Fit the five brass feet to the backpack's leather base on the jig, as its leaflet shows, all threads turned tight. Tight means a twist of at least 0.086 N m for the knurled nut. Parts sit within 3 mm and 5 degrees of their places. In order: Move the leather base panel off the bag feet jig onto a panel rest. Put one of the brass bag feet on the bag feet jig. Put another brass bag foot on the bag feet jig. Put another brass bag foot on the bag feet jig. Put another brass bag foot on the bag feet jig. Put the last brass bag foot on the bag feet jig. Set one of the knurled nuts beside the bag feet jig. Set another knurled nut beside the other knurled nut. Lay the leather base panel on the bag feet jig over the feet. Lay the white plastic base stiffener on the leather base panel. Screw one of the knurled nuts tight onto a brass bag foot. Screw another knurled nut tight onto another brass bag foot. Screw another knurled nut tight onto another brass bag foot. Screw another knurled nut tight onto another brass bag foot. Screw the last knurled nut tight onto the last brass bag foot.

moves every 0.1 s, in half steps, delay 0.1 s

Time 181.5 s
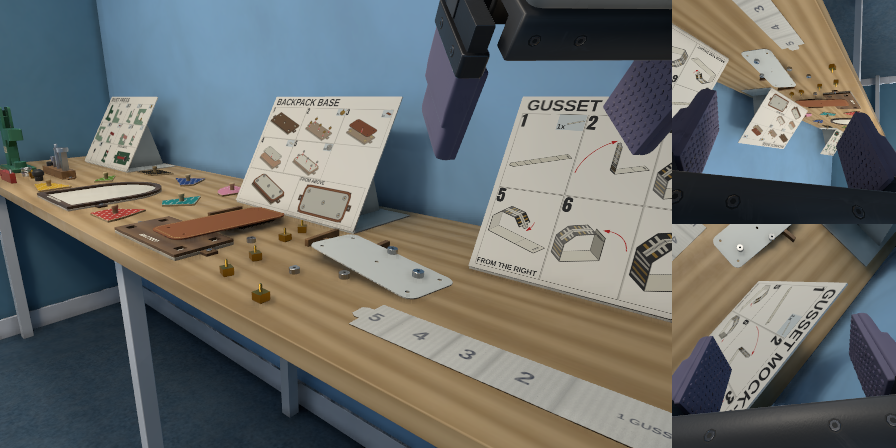C516 R599483424433572516493473596094e650500355 L528507311493578563401500489094e586511236

hold
R501508486501496498500 L502504497497502500500
R500518463502490494500 L506510495493506502500
R501532436503482490500 L511516488489510504500
R502542417505476486500 L515520486485514506500
R502548407506472485500e543532449 L516524485482516507500
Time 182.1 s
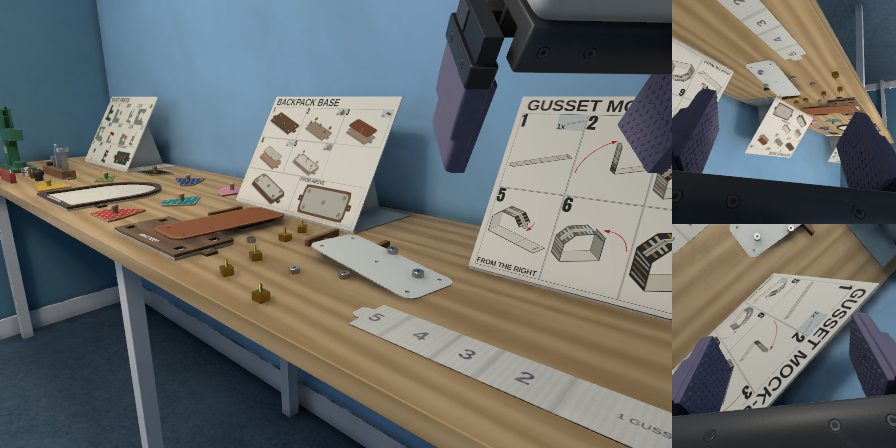C516 R600488414436576511482471594094e652503350 L530510310495581558400497495094e585511234

R502550404506472485500e563534462 L518526483482516507500
R502550404508472486500e564530461 L518526483484516508500
R503550405508472486500e553524452 L518524483484516508500
R502548404510472487500e545518449 L515524484484516511500
R501548406510472487500 L515524486484518511500
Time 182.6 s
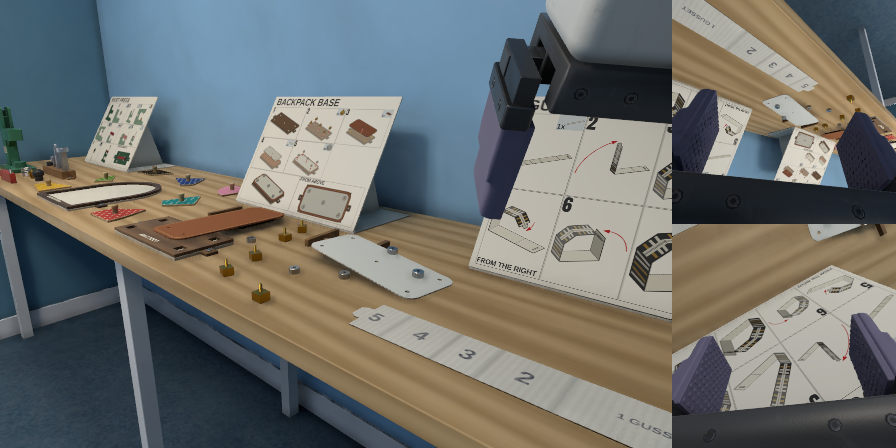C516 R600501387445584502454468583094e666511338 L534517305496589545401490511094e584510228

R502548407510472487500 L516524485484518511500
R502548407511472488500 L515522484486518512500
R502548407513472490500 L515522484488516513500
R502548407513472490500 L516524485488516513500
R504548408513472490500 L516526485488518513500
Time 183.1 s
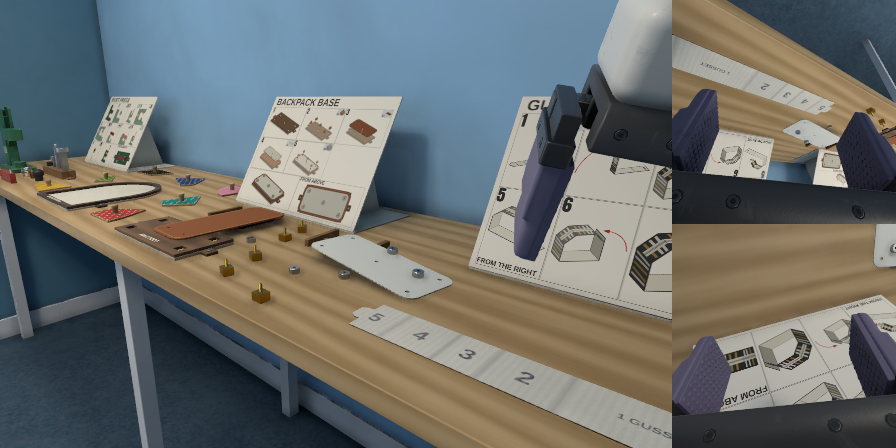C516 R601514362455589499431466564094e679514324 L539523301492594534406481529094e583509222

R502548407513472490500e546502472 L514526485489518514500
R502548407513472492500e544500475 L516528485489518514500
R501548408513472492500e535498459 L519530484489518514500
R502548407515474494500 L518532483492518514500
R501548408514474495500 L517534480492518514500
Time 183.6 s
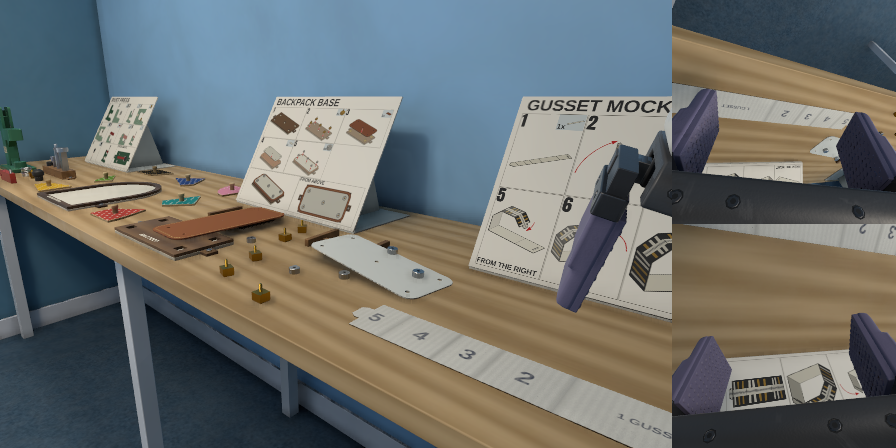C516 R602527336463593500414466539094e691514314 L543531297484595526416473547094e584507214

R501552411514476495500 L522538481491518516500
R502552414514478495500 L524542481494518515500
R500550420511480498500 L523542480495514514500e512490467
R500544433508484499500 L519536482496510509500
R500528460506490499500 L512524491
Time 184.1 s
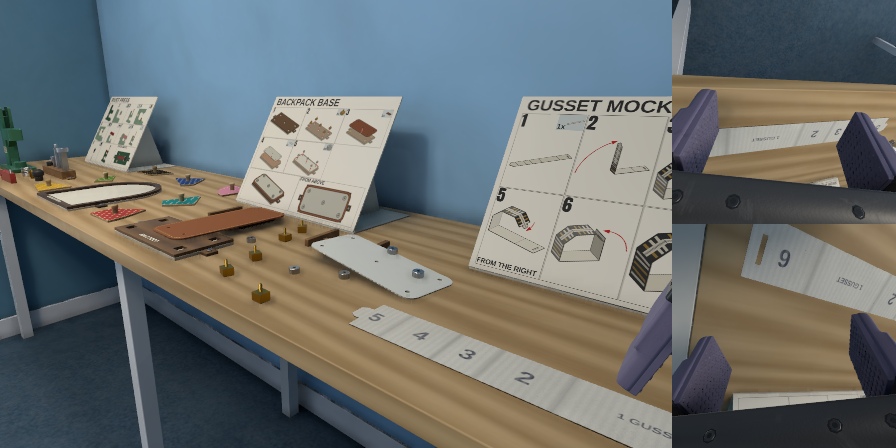C516 R602541313466594504407465516094e698513307 L549542292475594523428466561094e587505205

R499510484 L505510496499502502500
hold
hold
hold
R500494500 L500494500
R500482500e499484504 L499482502e500482500
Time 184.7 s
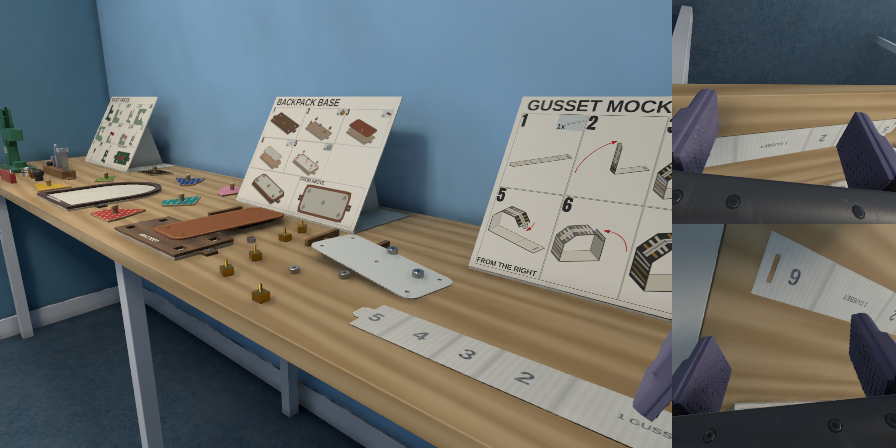C516 R602544309466594505407466513094e699512305 L550544291474594522430466562094e589505203

R500466500e501466506 L499466502e500464500
R499452502e499456502 L500452500e500456500
R500448500e497458498 L501448498e498458499
R500454500e498460499 L500456500e498458499
R500460500e500460500 L499460502e500460500
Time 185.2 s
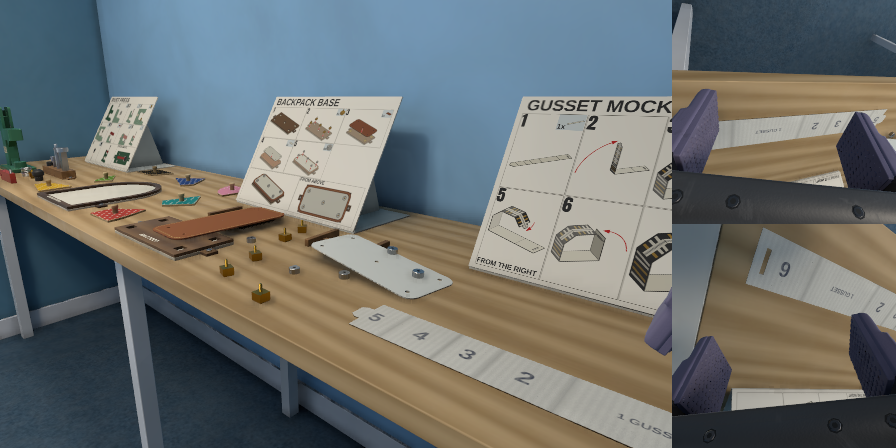C516 R602534310466594505407466513094e698504306 L550534291474594522430466562094e588496203

R500468500e502460501 L500466500e503460500
R500482500e503468502 L500480500e504468498
hold
hold
hold
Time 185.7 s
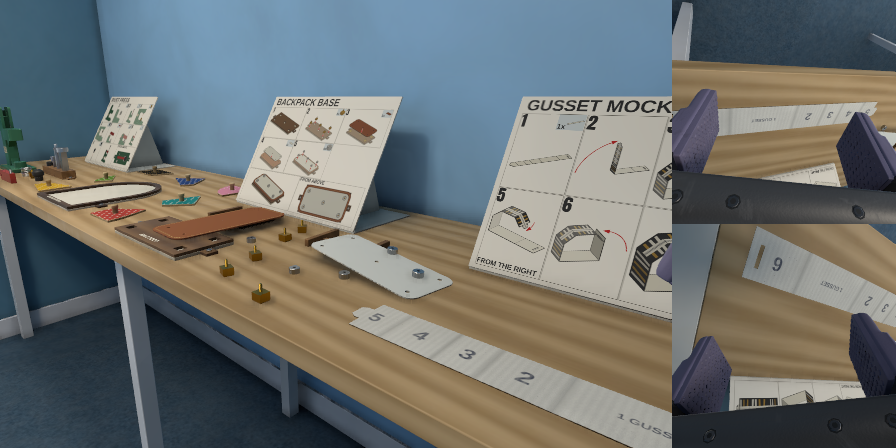C516 R602527309466594505407466513094e699495306 L550527291474594522430466562094e589488204

hold
hold
B501500499
B504500498
R500498500 B508500495
B512500493
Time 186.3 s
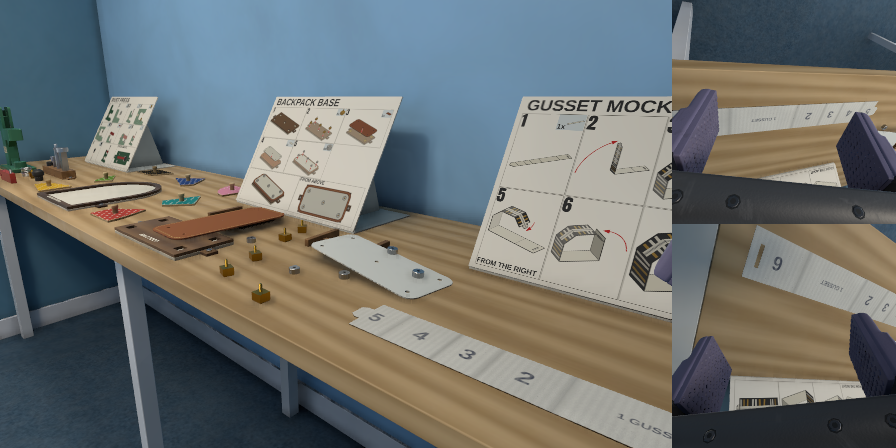C516 R602527310466594505407466513094e698496306 L550527292474594522430466563094e588488204

B515500491
L500500500 B519500488
B523501485
B527501484
B531501482
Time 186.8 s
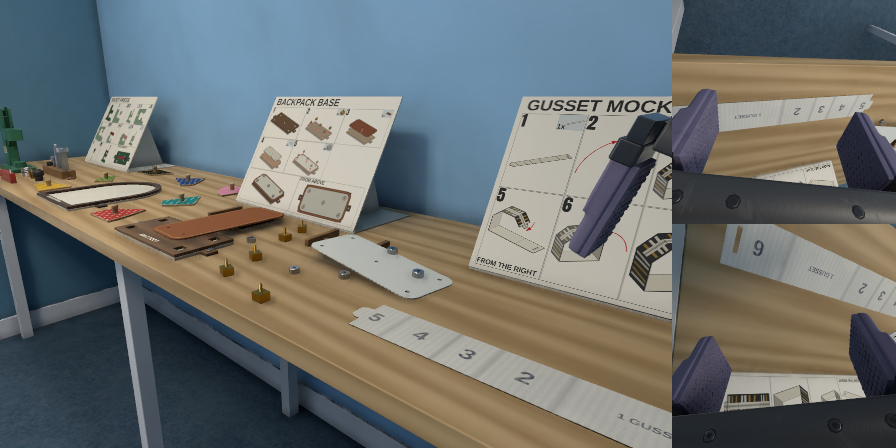C516 R597527318466594506408466517094e693496311 L544527302475594523432466565094e578488213

B534502479
B538502477
B541503476
B544505474
B548506472
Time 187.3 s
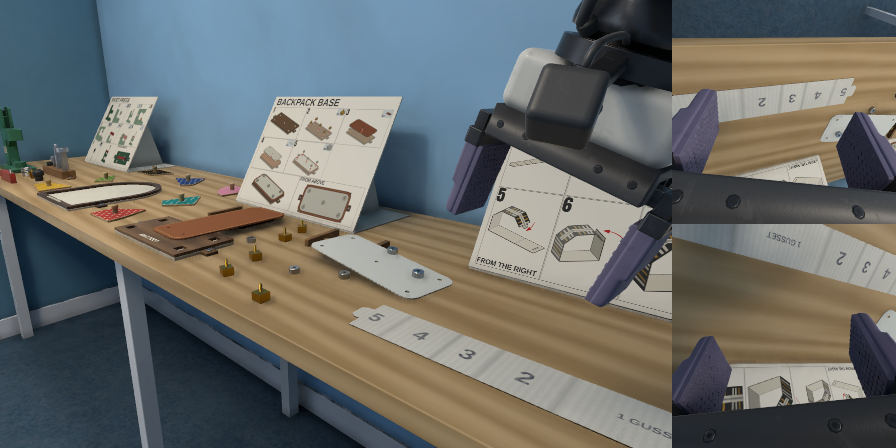C516 R586527336467594509409466524094e681496321 L532527324477594525438466570094e559488233

B552507470
B554509468
B557511467
B560513465
B562515464
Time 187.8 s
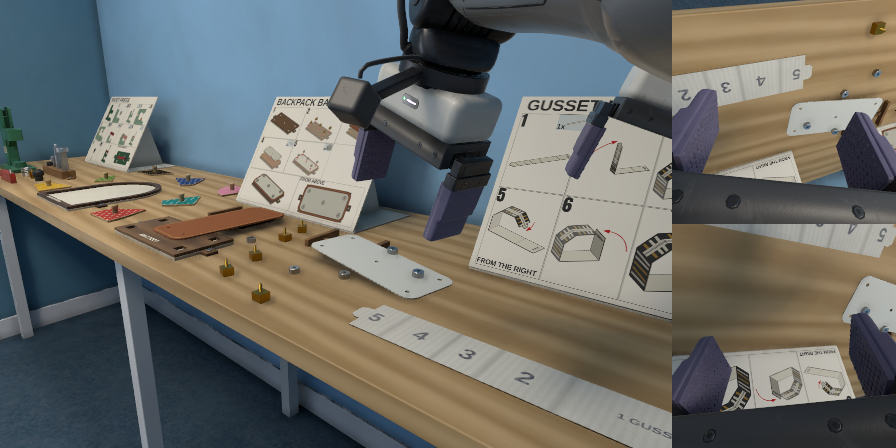C516 R570527361468594513413466534094e663496335 L515527356480594528446466577094e531488262

B564517463
B565520463
B566522462
B568524461
B568527460
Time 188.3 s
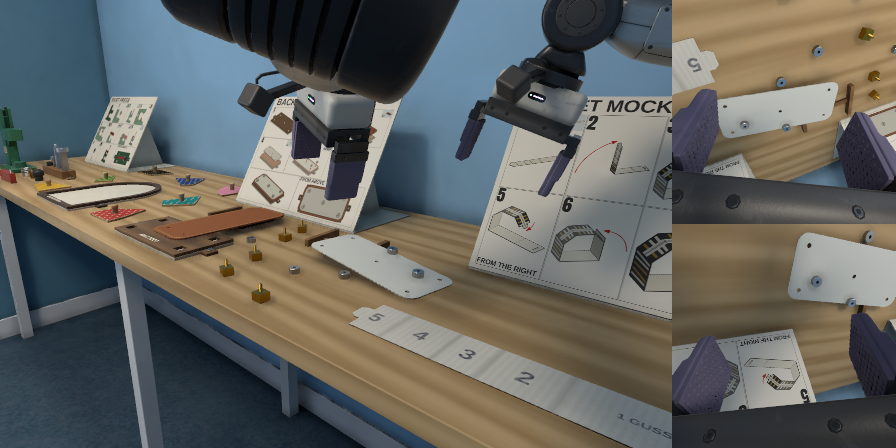C516 R550527392470594517418465546094e638496353 L495527395484594530458466584094e498488299

B568530460
B568532459
B567534460
B565536460
B564538460
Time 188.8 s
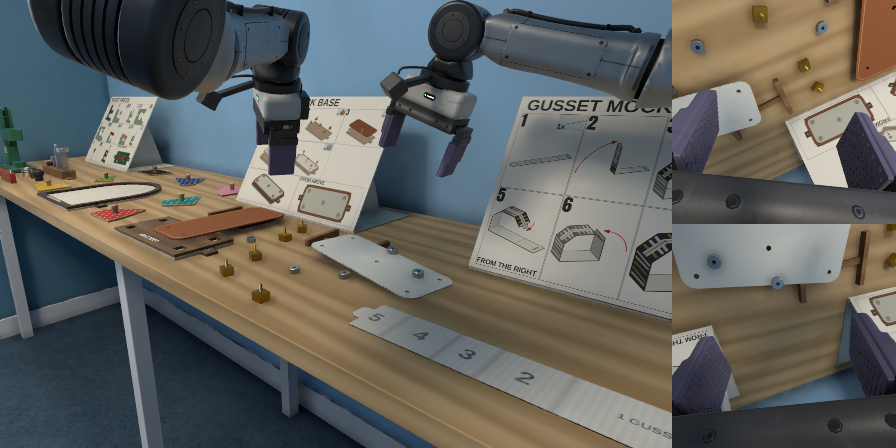C516 R529527426473594522426465558094e610496374 L475527437489594532471466589094e463488342

B563540460
B561541460
B559542460
B555543462
B552543463
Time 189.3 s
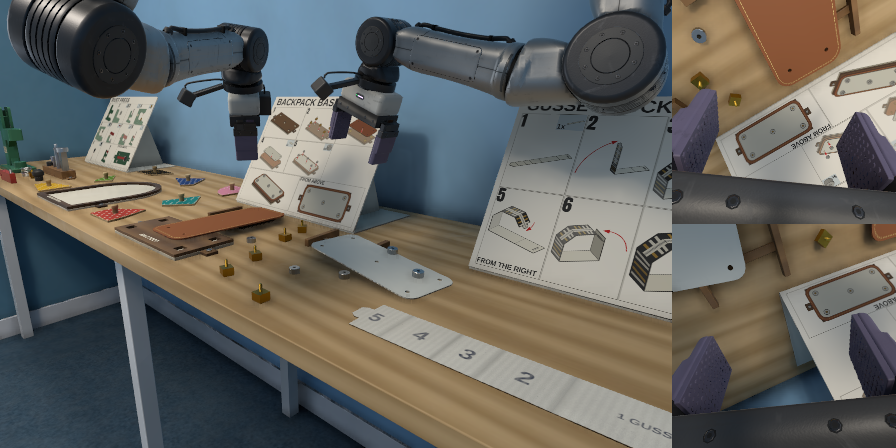C516 R508527458477594525436465569094e581496394 L457527477494594534485466593094e431488385

B550543463
B547544464
B544543466
B541541468
B538540469
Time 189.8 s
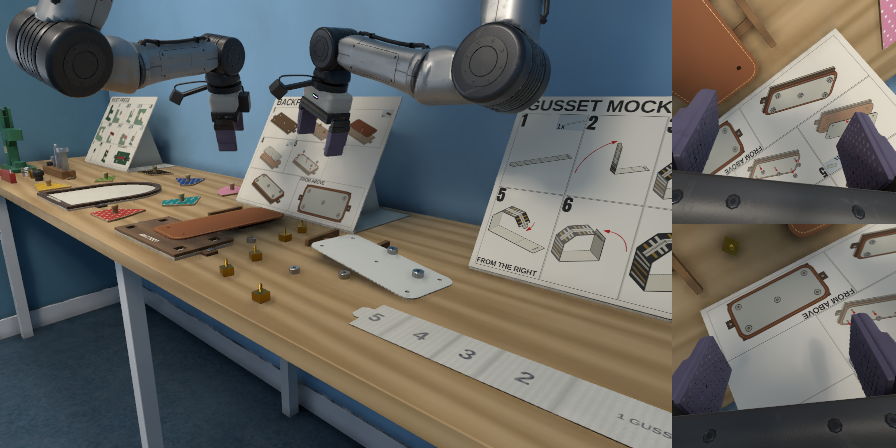C516 R491527485480594528446465577094e554496411 L442527511499594534498466594094e404488423

B535540470
B531538472
B528535474
B525533475
B523531477
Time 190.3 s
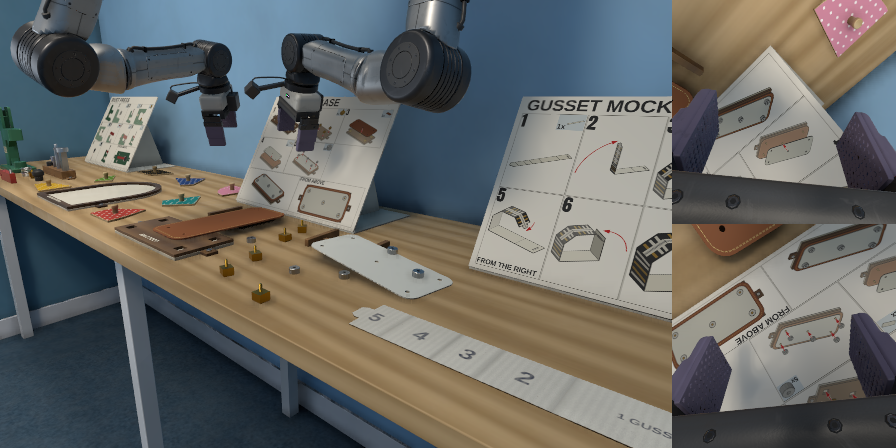C516 R478527505484594530455465582094e532496425 L432527536503594534509466594094e384488453

B520528480
B517525482
B515522484
B513519486
B510516488
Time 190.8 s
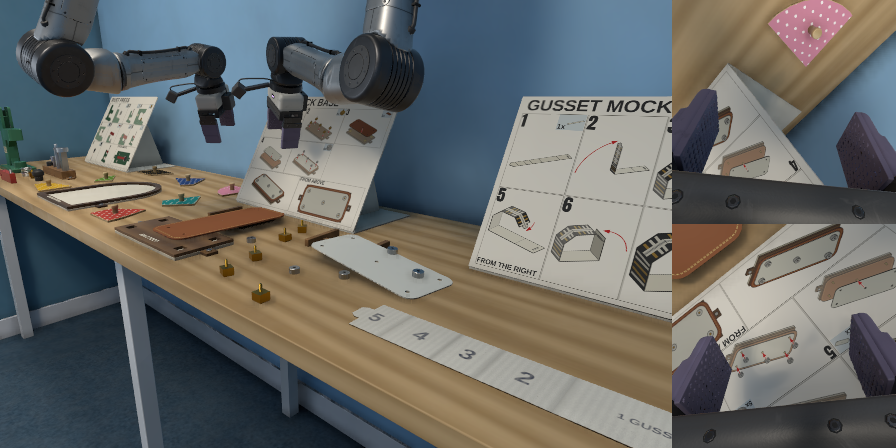C516 R469527518486594532461466586094e518496434 L426527552505594534516466593094e373488473

B507513491
B506510493
B504506495
B502503498
hold
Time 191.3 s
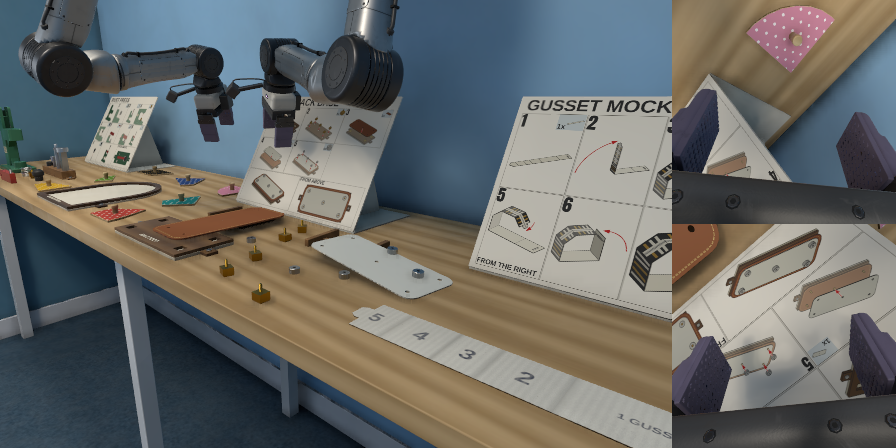C516 R466527523487594532464465587094e511496438 L424527559506594534519466592094e368488482

hold
hold
E502504
E510521
E520543
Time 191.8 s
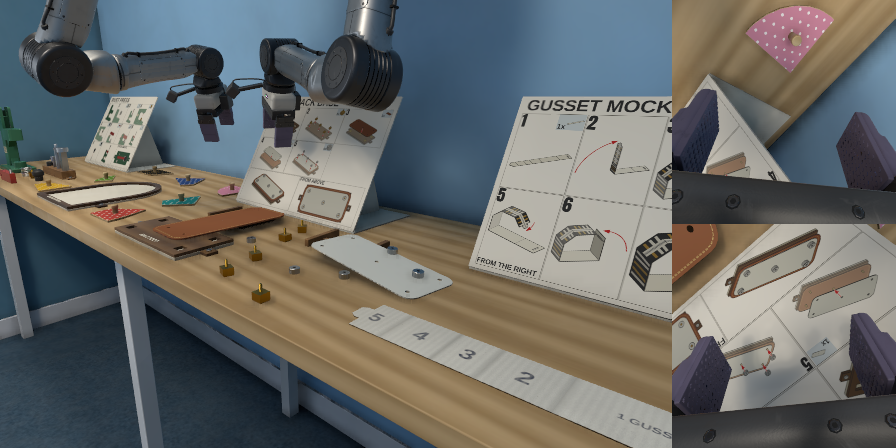C516 R466527523487594532464466587094e511496438 L424527559506594534519466592094e368488482

E527558
E524551
hold
hold
hold
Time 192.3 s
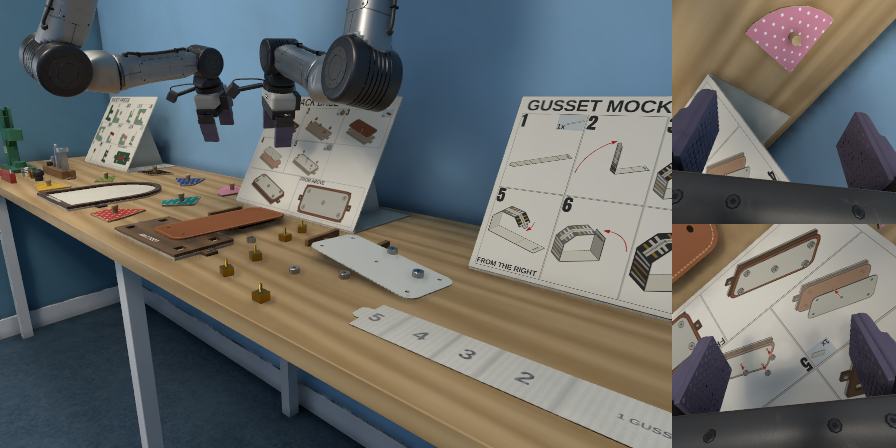C516 R466527523487594532464466587094e511496438 L424527559506594533519466592094e368488482

hold
hold
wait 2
R496504495498484501488 L498506473498506501488
R493510490498466499500 L498512444496512501500
R492516479497448497500 L499520413496518501500
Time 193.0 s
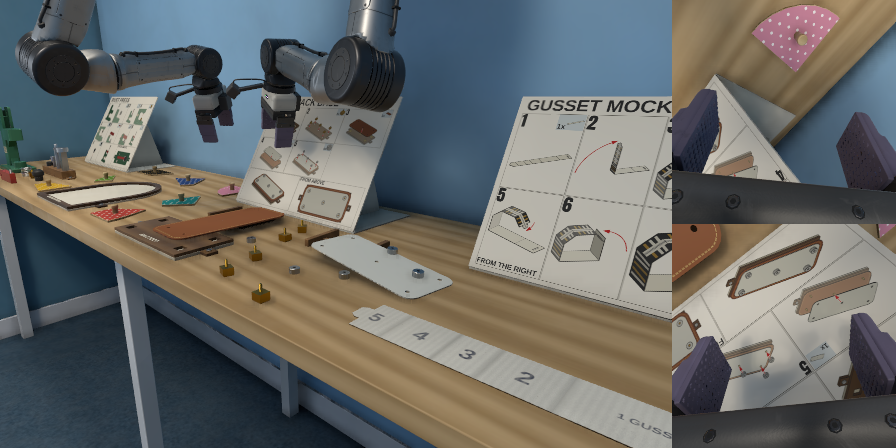C516 R465527523484594530457466584094e512496438 L424528555507594532522467592094e367487480

R489520476494436495500 L497522392494522502500e459470437
R488522474494430495500 L497524382492524502500e454464436
R486522475494428495500 L495526383492524502500e459462437
R490522474496428495500 L498528380494524502500e464460440
R490522474496428495500 L498526380494524502500e467460443
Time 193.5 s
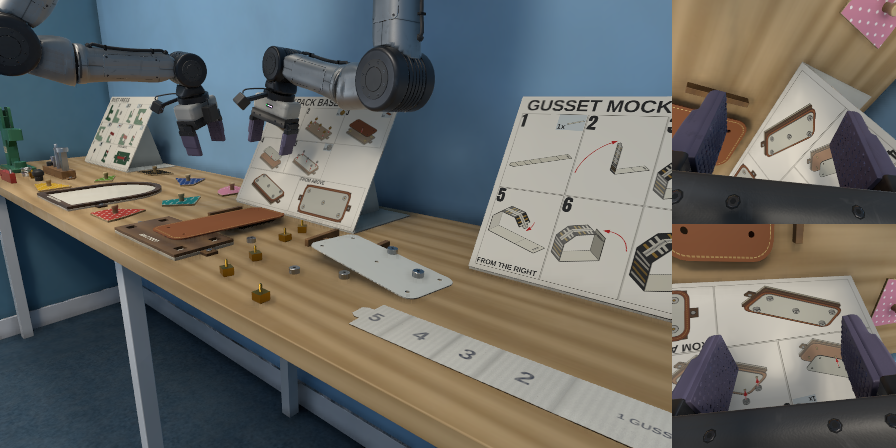C516 R462533516475596513415472544082e525498447 L423534525511596525541472587082e357480464

R488524472496426495500 L496526380493526504500e472460448
R488524472498426494500 L494524381493526504500e477460450
R490526472500428494500 L494526381493524504500e480462454
R490530472500428494500 L496528380495522504500e486466454
R489532470500428494500 L497532384495520504500e495470454
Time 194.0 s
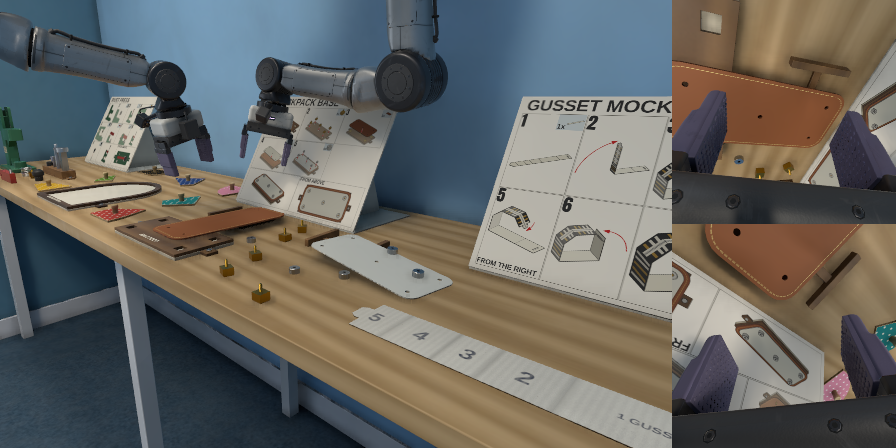C516 R459540508478598496405478478082e534497460 L423541492513598517561479576082e349469449

R489534470502432493500 L496534388495518504500e500474456
R489536470503444495500 L496532407497514503500
R488534472501458498500 L497526434498510501500
R494520485500478500500 L498514465
R497506497500494500500 L499504490
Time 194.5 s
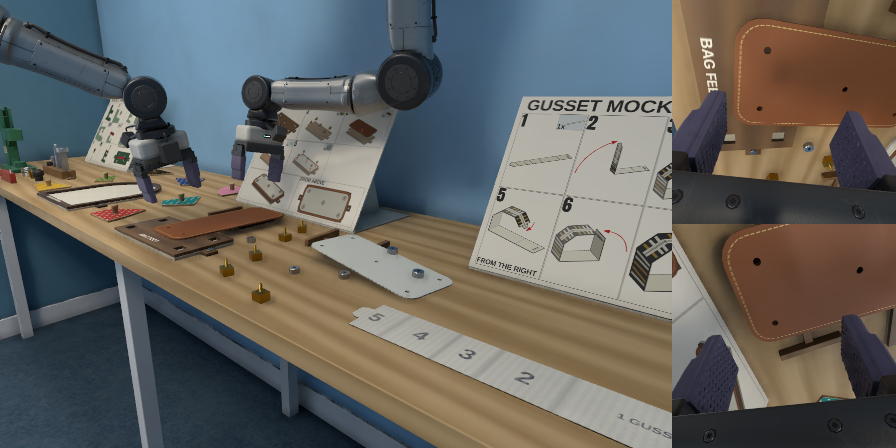C516 R456549500488598488428483433082e535496469 L422549468513598512571482568082e350462439

hold
R500500500500500500500
R500504500500500500496 L500504500499500502496
R500522500 L504522499495500506500
R500544500 L506544498492502509500
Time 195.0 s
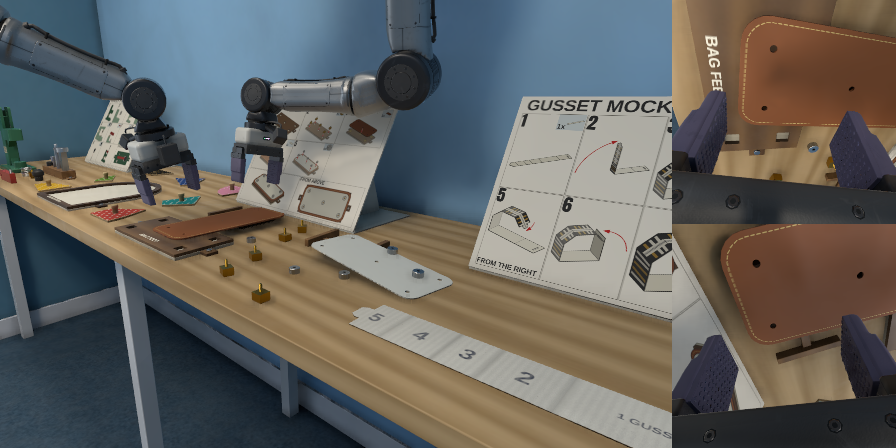C516 R456550501488599488428483432082e535496469 L422550468512599511572484568081e350462438

R502556499 L507556496492502509500
R502556499501502502500 L505558496492500509500e531536514
R501542498 L503544495493500506500
R502528499 L502528499497500503500
R500522500 L500522500499500502500
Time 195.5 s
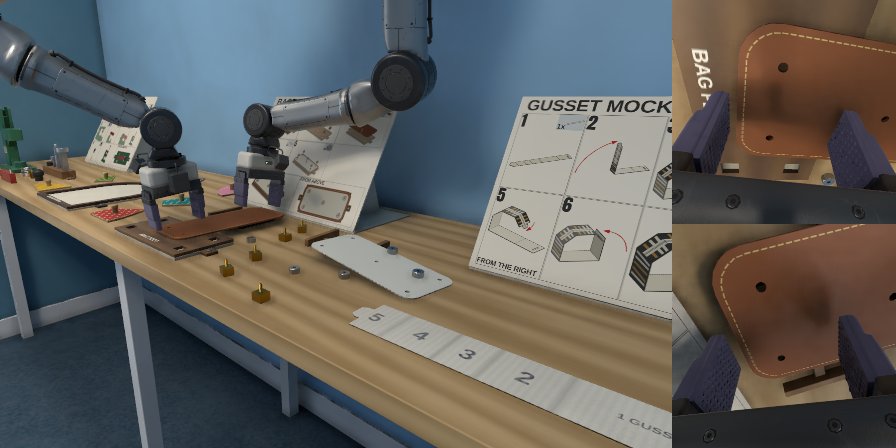C516 R457563500487598488428482433078e532496468 L423564467505600505573493568078e358471440

R500518500 L500520500
R500510500 L500512500
hold
hold
R501500502500500500484 L500500500500500500484
hold
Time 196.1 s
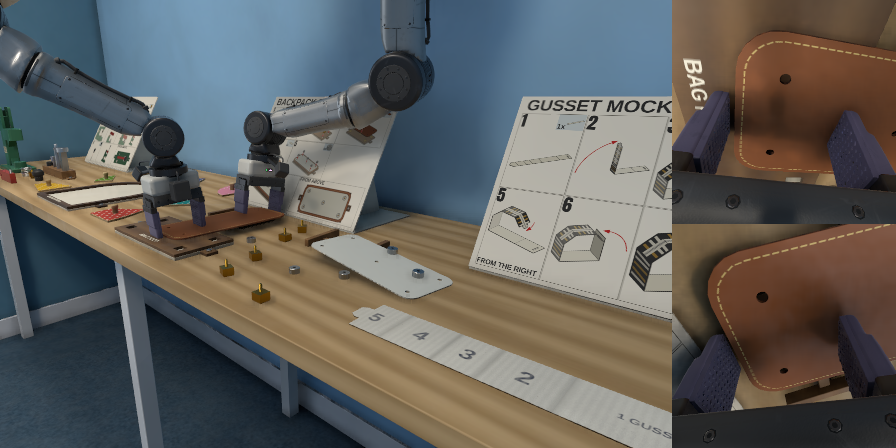C516 R457567500487598488428482433078e531497468 L423567467504600505573494568078e360473441

hold
hold
hold
hold
hold
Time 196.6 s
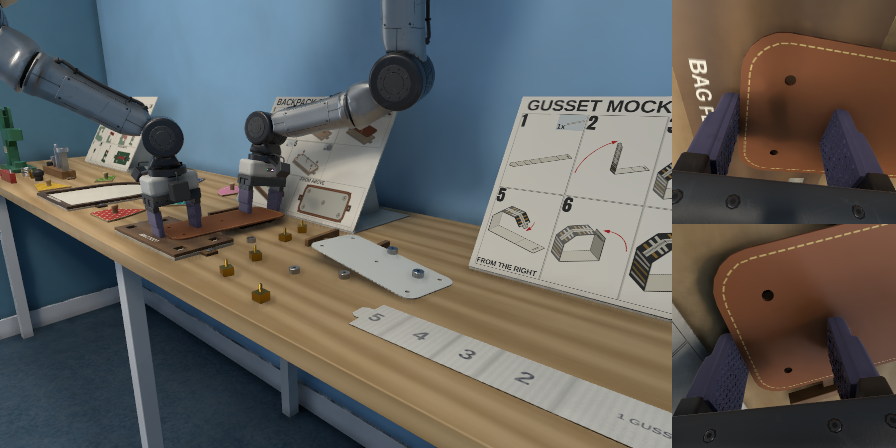C516 R457567501487599489428483433063e532496469 L423567466504600504573494568064e360472441

hold
R483498484 L492498494
R471496473500500500500 L480500483
R463496467 L474500474504500499500
R466498468501500502500 L477500478
R468500470501500504500 L479500479
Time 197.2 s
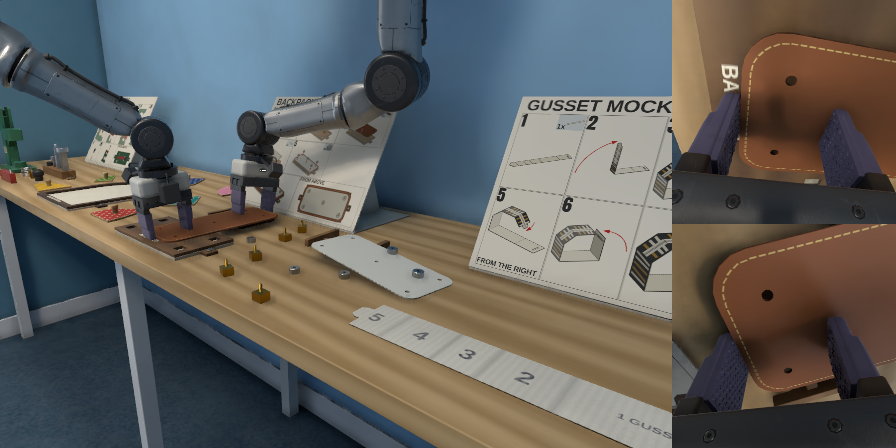C516 R453566497488599489428484433064e529497467 L419567462504600505573494568063e357469439

R471500471 L478500481502500501500e488486495
R479500479501500502500 L486500489
R491500490
hold
R497500497499500502500
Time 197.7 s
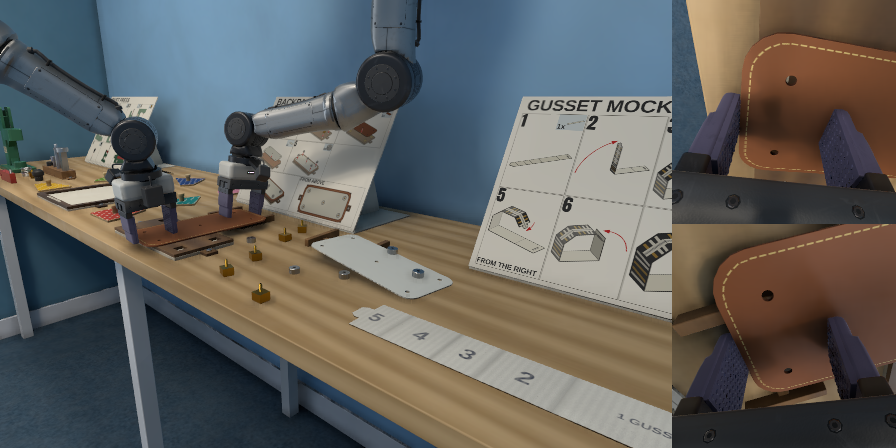C516 R448566493487599491428484432063e526497464 L414567458503600506573494568063e355466437

R494500495
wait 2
R499498498499500502507 L502500501501502498507
R502498499 L500500500
L500500500502500499500
R500500500500500500500
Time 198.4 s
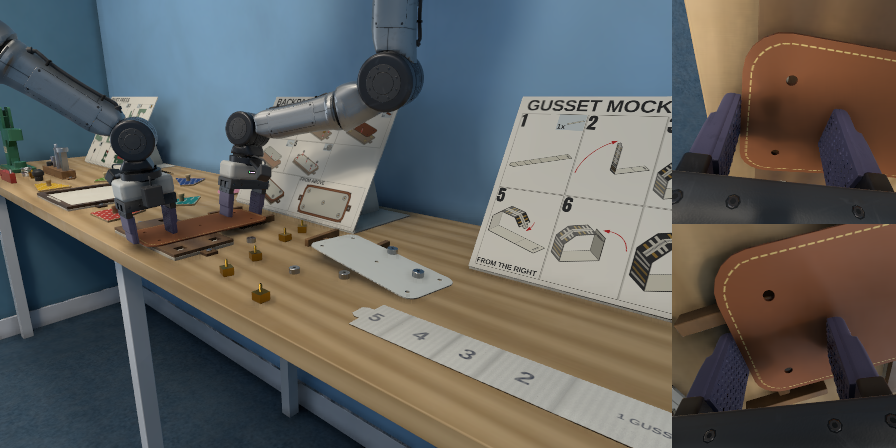C516 R449566493486599490428483432062e526497464 L414567458504600506573493568062e354466437

hold
hold
hold
hold
R499502498498500499511 L500500500503500495512
R498502499 L502500501507500488500
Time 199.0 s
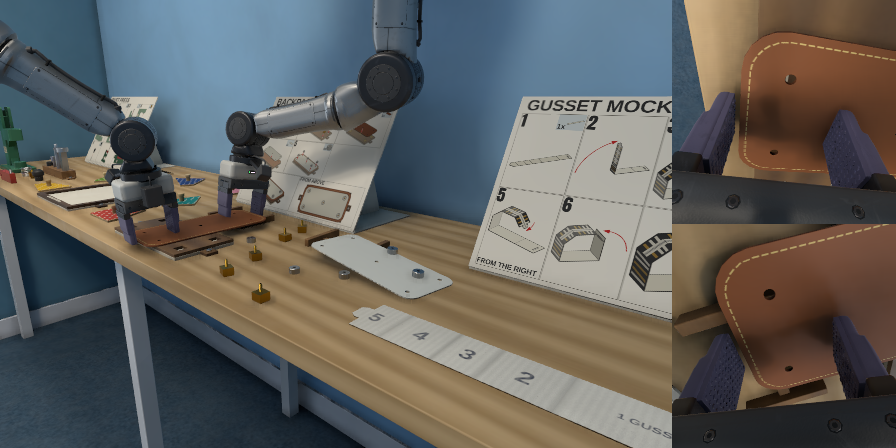C516 R449566493486599490428483432070e526497464 L414567458504600507573493568070e355466437

R496500499498500499500 L502500501507500488500
R495500497498498499500 L502500501505500490500
R498500499 L502500501504500493500
hold
hold
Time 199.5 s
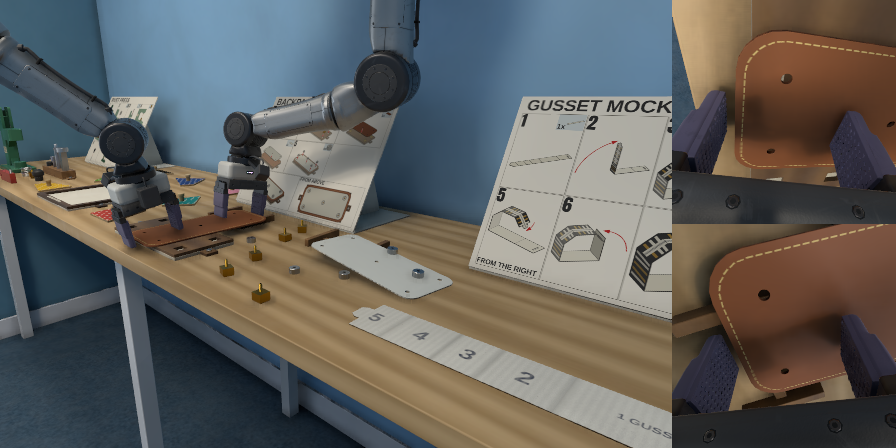C516 R448567492487598488429483432081e525497465 L414567458513598512572483567082e353464436

R500500500500500500474 L500500500500500500474
hold
hold
hold
hold
hold
